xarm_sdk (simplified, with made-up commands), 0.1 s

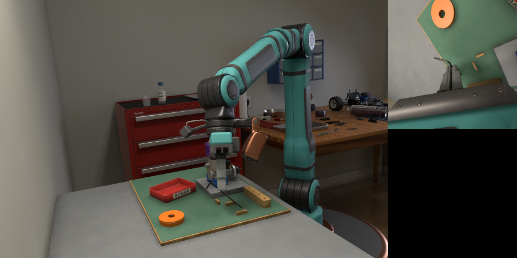R 544 391 81, 14 29 -95, -27 -91 -32, 2. Camera 803 1072 372, -28 -94 -20, -95 30 -8
arm.set_servo_cartesian([543.5, 390.6, 81.0, -161.2, -2.8, -17.7])
arm.set_gripper_position(16)

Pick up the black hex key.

arm.set_servo_cartesian([504.1, 393.3, 93.5, -167.3, -18.3, -16.1])
arm.set_gripper_position(1)
